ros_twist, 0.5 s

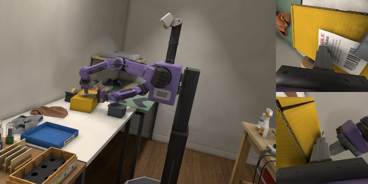R 603 -19 108, 99 6 -13, 13 1 99, 0. L 659 -86 111, 12 -55 -83, -14 82 -56, 0. Base. Camera -62 1491 554, 19 -96 -22, -96 -22 17

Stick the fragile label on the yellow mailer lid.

right_twist: {linear: {x: 0.000, y: 0.000, z: 0.000}, angular: {x: 0.00, y: 0.00, z: 0.00}}
right_gripper: {position: 0.004}
left_twist: {linear: {x: 0.000, y: 0.000, z: -0.005}, angular: {x: 0.00, y: 0.00, z: 0.00}}
left_gripper: {position: 0.003}
cmd_vel: {linear: {x: 0.000, y: 0.000}, angular: {z: 0.000}}
